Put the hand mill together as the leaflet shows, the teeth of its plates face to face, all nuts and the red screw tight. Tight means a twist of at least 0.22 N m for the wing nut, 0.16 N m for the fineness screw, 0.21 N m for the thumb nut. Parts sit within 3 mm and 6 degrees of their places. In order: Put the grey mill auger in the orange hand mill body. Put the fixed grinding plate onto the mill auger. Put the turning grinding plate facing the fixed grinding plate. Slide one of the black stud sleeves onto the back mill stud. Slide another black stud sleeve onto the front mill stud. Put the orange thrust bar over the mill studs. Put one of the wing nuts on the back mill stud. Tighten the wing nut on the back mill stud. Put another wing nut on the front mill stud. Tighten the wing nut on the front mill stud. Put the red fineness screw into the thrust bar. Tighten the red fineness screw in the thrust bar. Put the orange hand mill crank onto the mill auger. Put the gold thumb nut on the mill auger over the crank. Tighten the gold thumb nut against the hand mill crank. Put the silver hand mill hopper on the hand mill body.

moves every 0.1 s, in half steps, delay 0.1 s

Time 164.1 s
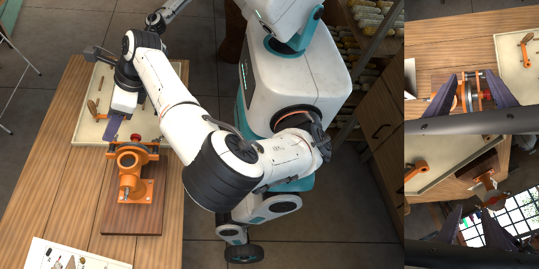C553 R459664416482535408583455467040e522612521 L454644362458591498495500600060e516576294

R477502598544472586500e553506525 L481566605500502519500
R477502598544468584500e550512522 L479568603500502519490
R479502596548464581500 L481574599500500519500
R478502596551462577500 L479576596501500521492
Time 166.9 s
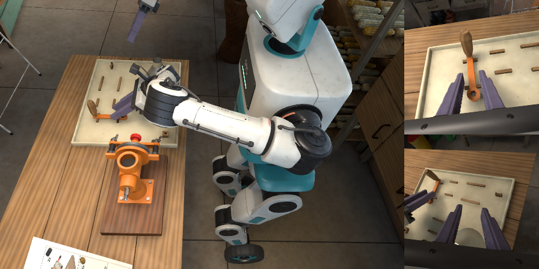C553 R444665481458578454478540589040e545615531 L435696415426567497497500600032e491612353

R500500500 L481518500
L487512500
L494506500
hold
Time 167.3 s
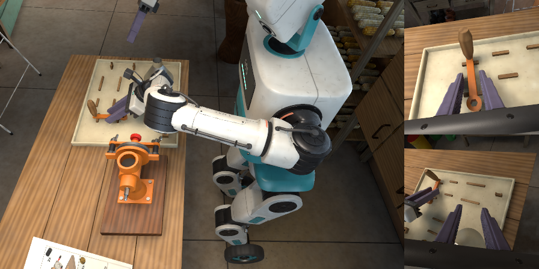C553 R444665481458578454478540589040e545615531 L430700415426567497496500600032e491617353

L500500500
L500500500500500500468
hold
hold
hold
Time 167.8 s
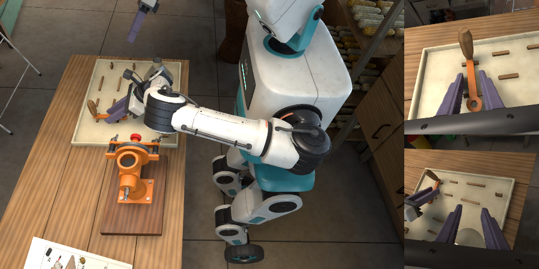C553 R444665481458578454478540589040e545615531 L430700415426567497497500600026e491617353

hold
hold
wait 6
L502490501
L502480501
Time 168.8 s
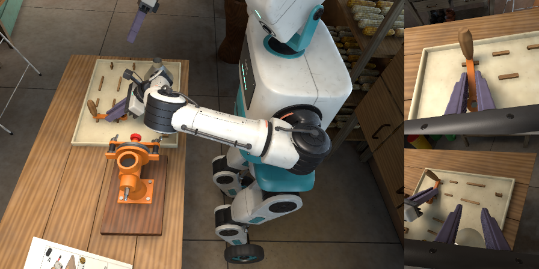C553 R444665481458578454478540589040e545615531 L430700415426567497497500600015e491617353

L499466497502498501500
L499458496504498499500
L501450490509498499500
L502440480511496499500
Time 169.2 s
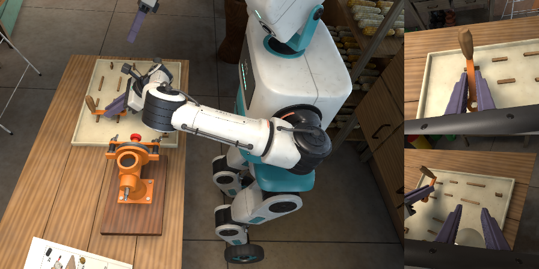C553 R444665481458578454478540589040e545615531 L430693414426568498496498600015e491613351

L505426464516494497500
L510414451520492496500
L513408433523490493500
L516408419526490492500
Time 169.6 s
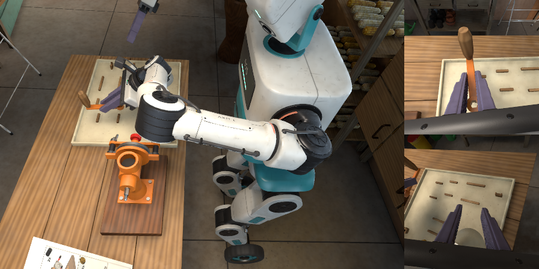C553 R444665481458578454478540589040e545615531 L432676406428569504491484598015e491602337

L518414411530488491500
L520420406531486489500
L522428400531486489500
L525434397532486487500
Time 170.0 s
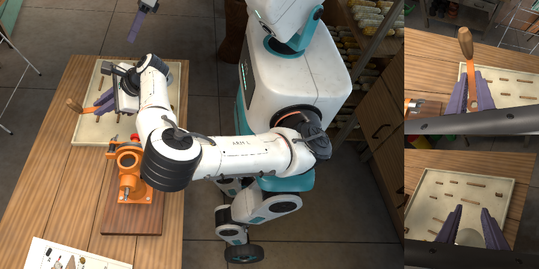C553 R444665481458578454478540589040e545615531 L436657386433573514480464591015e498593308

L527444391535484484500
L528454387536484480500e595522381
L531466384538482479500e603530395
L534476383539480477500
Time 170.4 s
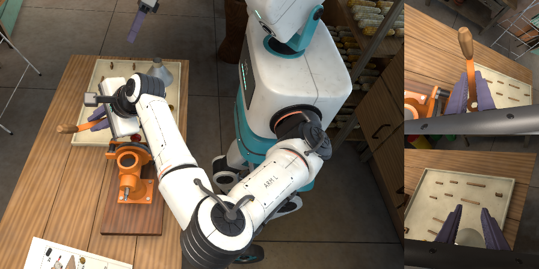C553 R444665481458578454478540589040e545615531 L442646361440575527464445575015e516596280

L536490381540478475500
L537506384541478471500
L540528389543478465500
L541546393542476461500
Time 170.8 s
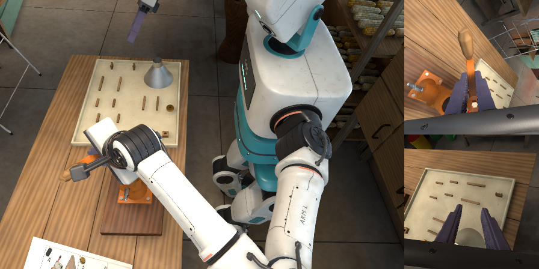C553 R444665481458578454478540589040e545615531 L451645336450576542442435549015e539607263

L540568408541474459500
L539584424539476458500
L532590447531478462500
L525584468526482466500
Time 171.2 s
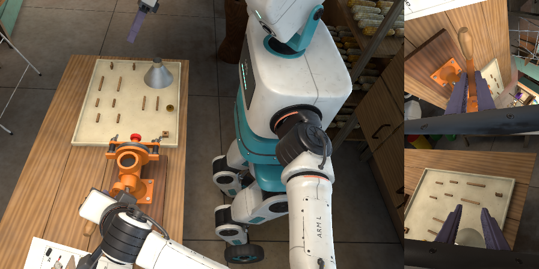C553 R444665481458578454478540589040e545615531 L459661317465574558417447517015e554616258

L518572489519486473500
L513556500514490477500
L508540509511492480500
L505528512509492486500
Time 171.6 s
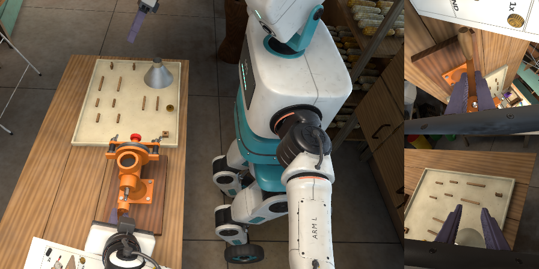C553 R444665481458578454478540589040e545615531 L463675315474571565407464502015e554619258

L503514509504496493500
hold
L500498500
L500498500500500500500
L498498499
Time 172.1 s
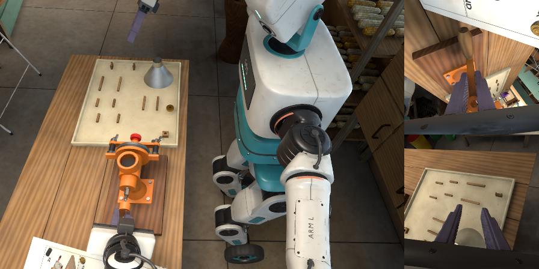C553 R444665481458578454478540589040e545615531 L463678317476571567405469499015e553619258

L494498500500500506500
L491498501500500515500
L496498505
L501498511
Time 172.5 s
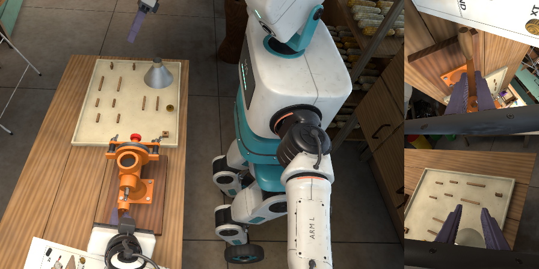C553 R444665481458578454478540589040e545615531 L462678317472569566407463498015e554620258

L500500515
L500500515
L500500515
L501500517
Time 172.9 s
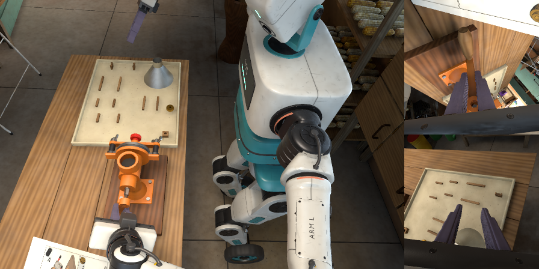C553 R444665481458578454478540589040e545615531 L462678320472569567407463498015e554620258

Re501500498 L501500523e494492500
L499498529
L498498527
L501502517499500497500
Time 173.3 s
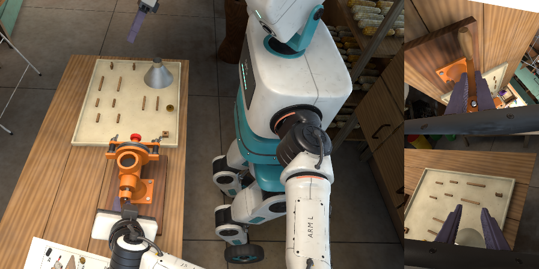C553 R444665481458578454478540589040e545615531 L462678326472569567407463498015e552619258

L506502506500500487500
L511504504499500477500
L515504500500500468500
L516504501501500465500
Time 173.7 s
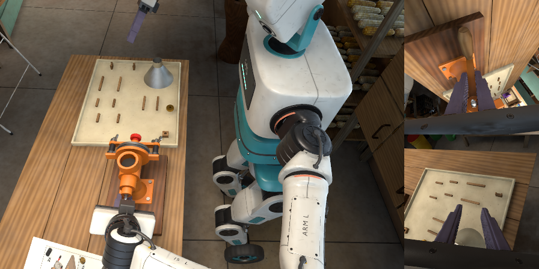C553 R444665481458578454478540589040e545615531 L464678327480572566403475499015e548618259

L516502501500500466500
L515502500499498470500
L508500501500498481500
hold
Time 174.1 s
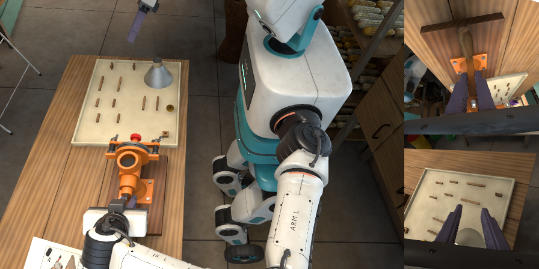C553 R444665481458578454478540589040e545615531 L467679327498575566400499498015e541617261

hold
L500500500500500500529
hold
hold
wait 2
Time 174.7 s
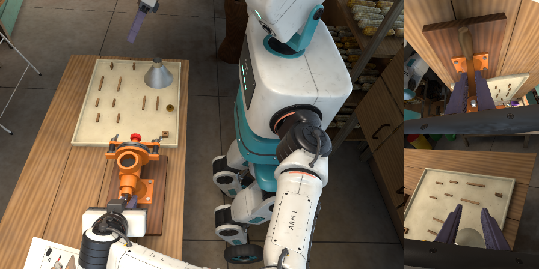C553 R444665481458578454478540589040e545615531 L467679327499575567400500498016e539616262

hold
L501496498
L500472487
L500444475
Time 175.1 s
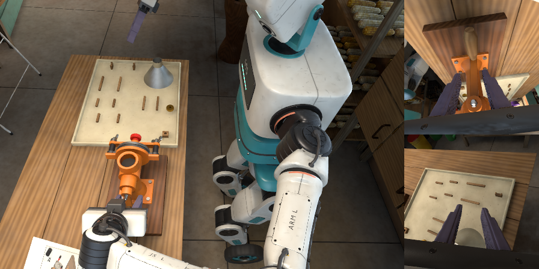C553 R444665481458578454478540589040e545615531 L467678327499575567400500498044e540616262

L502416463500502500500
L501400465497506501500e504472501
L503394499495516503500e484464510
L507400542491526503503e460458521
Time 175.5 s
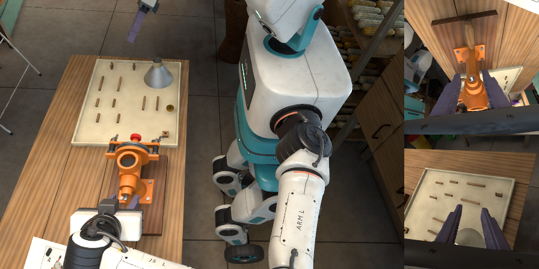C553 R444665480458578454478540589040e545615531 L467661320499575566400499500044e542613261

L509428583488530505500e444456530
L509456610487532506497
L509482623490532505500
L510500625492532504500
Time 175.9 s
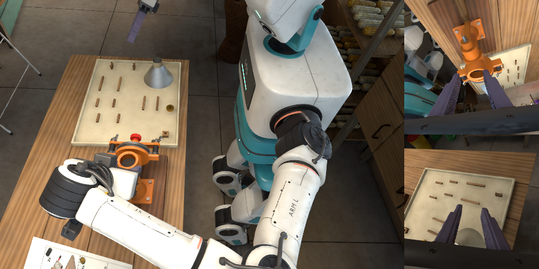C553 R444665481458578454478540589040e545615531 L469645336510580559402496521047e531604267

L510514625492530504500e428474561
L511522623495528503500e430476568
L509530621495526503500
L510540619495526503500
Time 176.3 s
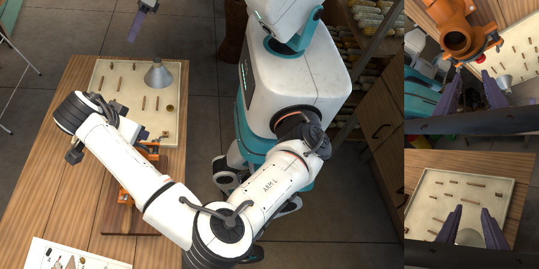C553 R444665481458578454478540589040e545615531 L472647363520584550410496544041e514598281

L509546616497526501503
L509552614497526501500e438512595
L510558612497526501500e447514600
L509564608499524502500e452526604
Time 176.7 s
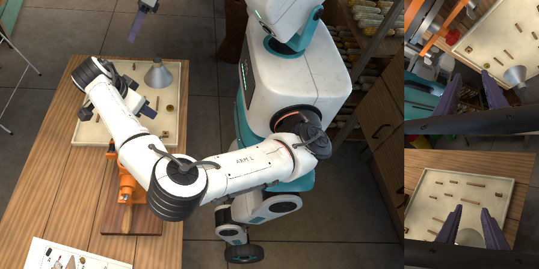C553 R444665481458578454478540589040e545615531 L474657389529586541421498561041e499599301

L511572602500524500503e459538607
L513578597498524499495e469546610
L515584591498522499500e480548607
L515588583500522500500
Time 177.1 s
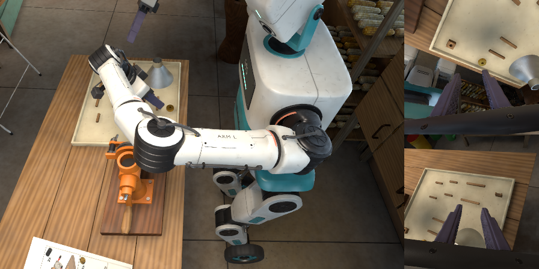C553 R444665481458578454478540589040e545615531 L477672412537587533435500576044e490606326

L518582562502518501505
L518570542500514500500
L510542520
L502514507
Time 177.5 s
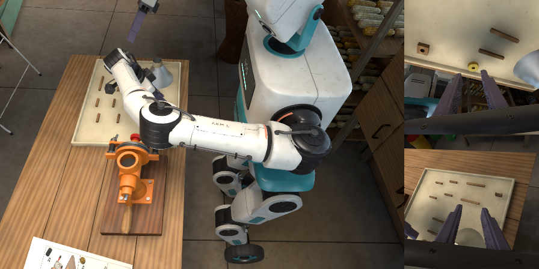C553 R444665481458578454478540589040e545615531 L481689427543586527446501584039e489618345

hold
hold
hold
hold
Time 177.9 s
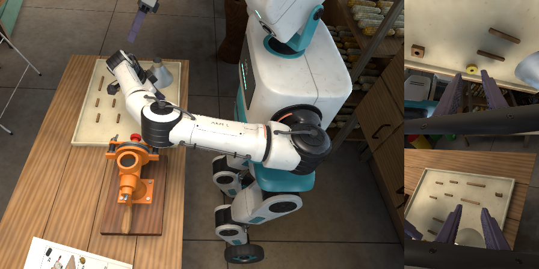C553 R444665481458578454478540589040e545615531 L482691428543586526447500585039e489618346

L508520507500516500500
L517538514500528500500
L518540514500520500500
L516532509
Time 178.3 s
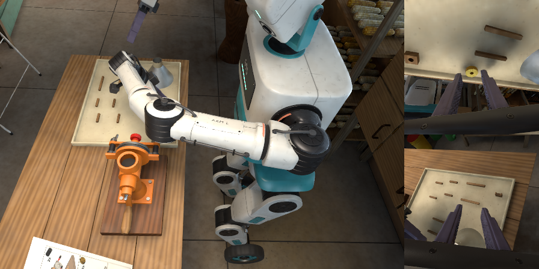C553 R444665481458578454478540589040e545615531 L484696430546586521458500591039e490622351

L513524504
L510516503
hold
hold
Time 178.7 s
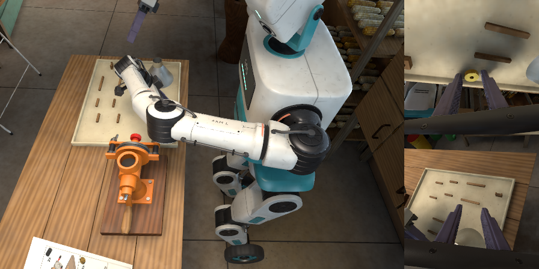C553 R444665481458578454478540589040e545615531 L487701430546586520459500591039e491625353

hold
L499500502500500500461
hold
hold
hold
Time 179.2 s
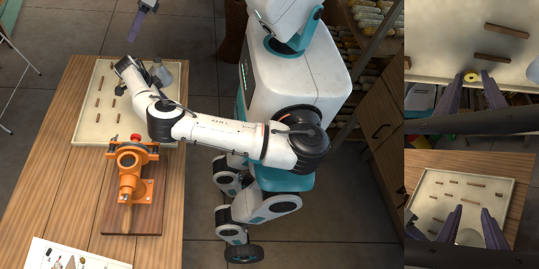C553 R444665481458578454478540589040e545615531 L486701431546586521459500591039e491625353

hold
hold
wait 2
R505500477488498498504 L501472496500494500500
R510500449475496494515 L503444490496486499500
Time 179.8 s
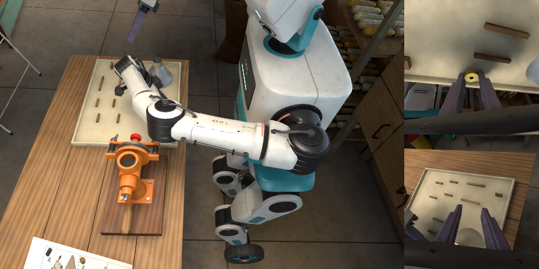C553 R444665481458578454478540589040e545615531 L487701431546586521459500591027e491625353

R515500421469496492500 L510418470491470495500
R520500399469496492524 L521406448487454489500e494420408
R524498386467494491500 L526404426485442487500
R525498382468494490508e473496491 L528410412484436484500
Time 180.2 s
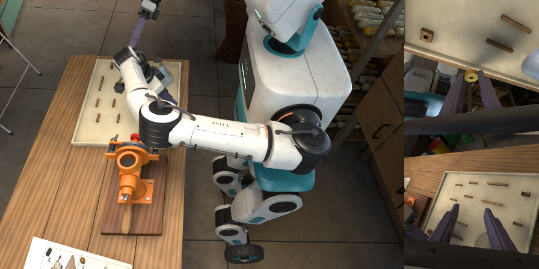C553 R447665464463569437478559578063e543616530 L489685424543587525439507579027e489612339

R525500382470494490500e468494490 L529420402485434481500
R525500382470492490508e462500488 L528428393486432479500
R525502382470492490500e455504483 L525434390485430474500
R524498382472492489507e446512478 L520440387484428472500
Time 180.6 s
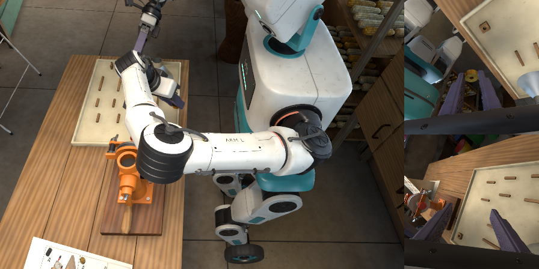C553 R452665438472554421480577560079e536615528 L495667404537585537411522539027e496596310

R524500382472492489500e445520476 L515446383485426468500
R525500384472492489508e442528473 L512452380486424466500
R525500384472492489500e440538464 L506458376488420460500
R524500382472490489509 L503464375489418456500
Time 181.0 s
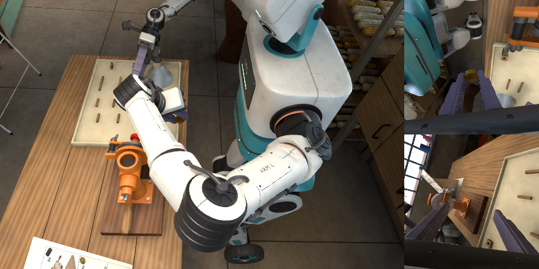C553 R458665412481538410484590541094e524619522 L498655378532582548412544483027e516590283

R524500382472490489500 L495474372490416453500
R523500383473490487500 L486482374490414446500
R523500383473488487500 L478492379493414443500e580560454
R520500387473488487500 L470502385494416439500e561562467
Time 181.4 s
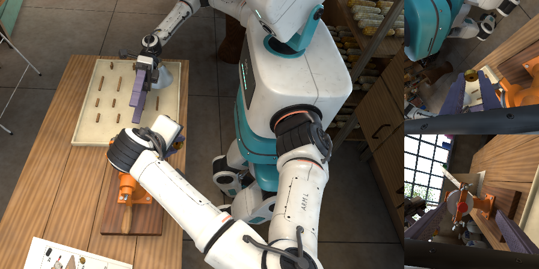C553 R463665386492520402491597521103e510632511 L497649351524575562460565436027e541598264

R515500400475490488500 L461512393497418436500e542550480
R510500423478492489505 L454520401500420435500e525536489
R505500459487494494500 L449530412503422432500
R502500488 L442538425504422428500
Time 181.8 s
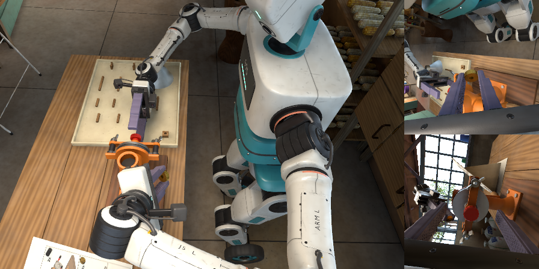C553 R467665364501502400500600502103e502648495 L489650328515567573535566433027e551610259

L436546439507426427500
R499500502500502500497 L431552454509430425500e462510509
L433554478511434426500e459516510
L444548499511440432500e463512509
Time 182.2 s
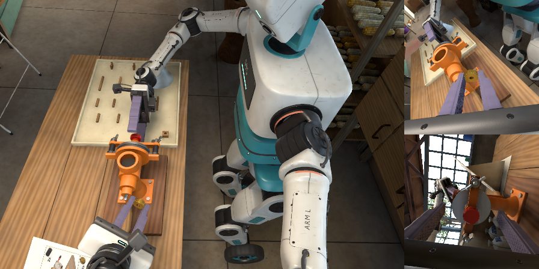C553 R467665362502500400500600500108e502649494 L475659315505556583591530473027e546612260

L467528504507464458500
hold
hold
L500500500
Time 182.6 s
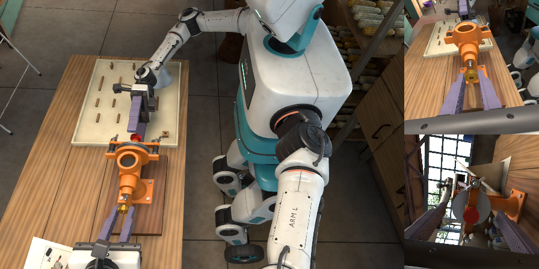C553 R467665363502500400500600500105e502649494 L468666315499550587600499501027e541614261

L499500502500500500500
hold
hold
hold
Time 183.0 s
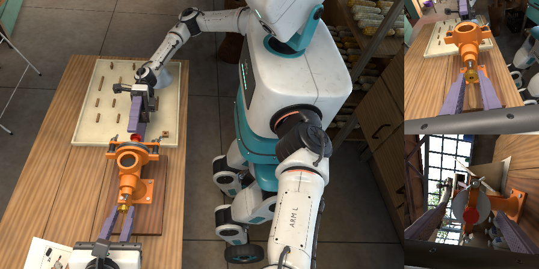C553 R467665363502500400500600500105e502649494 L468666315499550586600499502027e541614261

R502500488 L499498508
R503500478 L500498519
R502500473 L500500519
R500500475 L500500515
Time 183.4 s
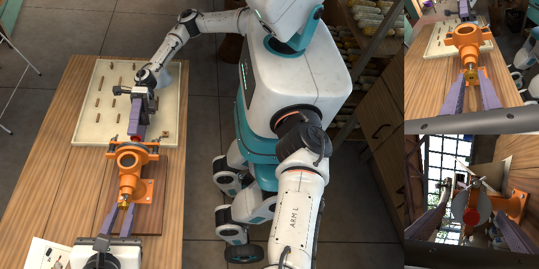C553 R467665359502500400500600500105e501650492 L468666317499550586600499501027e541613261

R499500479 L498500512
R499500483500500500460 L500500515
R501500492500500500460 L500500513
R501500498500500500460 L501500511
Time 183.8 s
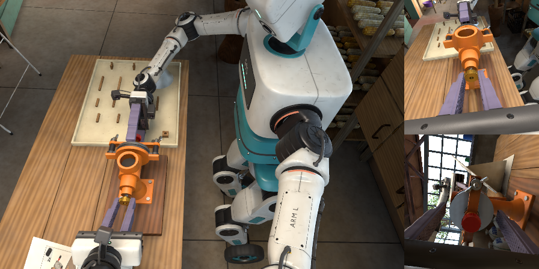C553 R467665355502500400500600500105e499650488 L467666320499550586600499501027e541613261

hold
hold
R500500500500500500460
R500500500502500501490
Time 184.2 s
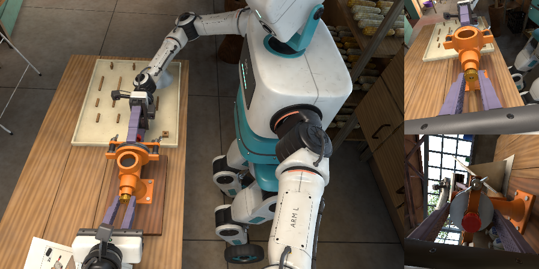C553 R467665355502500400500600500088e499650488 L467666321499550586600499502027e541613261

R500500500502500501490
R500500500500500500490
hold
hold
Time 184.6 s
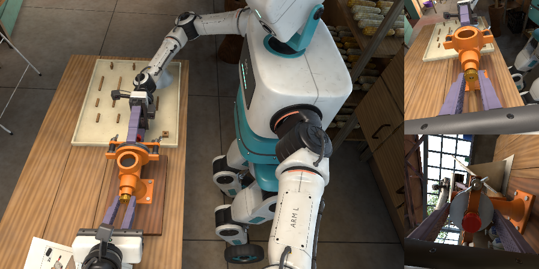C553 R467665355502500400500600500088e499650488 L467666321499550586600499502027e541613261

L499500502501500523500
L497500503499500548500
L497500503498500571500
L497498503500500584500
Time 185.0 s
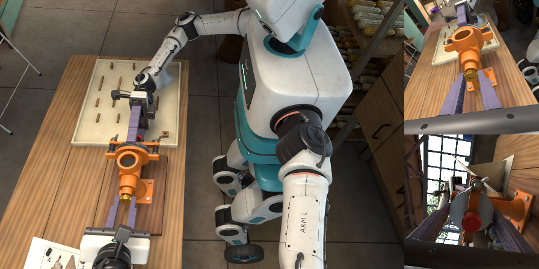C553 R467665355502500400500600500088e499650488 L467666321486549586597524502027e547615259

L497498503500500584500
L497498503498500577500
L497498503499502569500
L497498503499502561500
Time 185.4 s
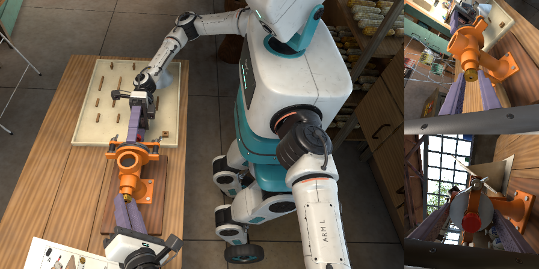C553 R467665355502500400500600500088e499650488 L466665321460532586565576502027e564621257

L499498504498500558500
L499498504499500556500
L499498504497500554500
L499496504497502556500
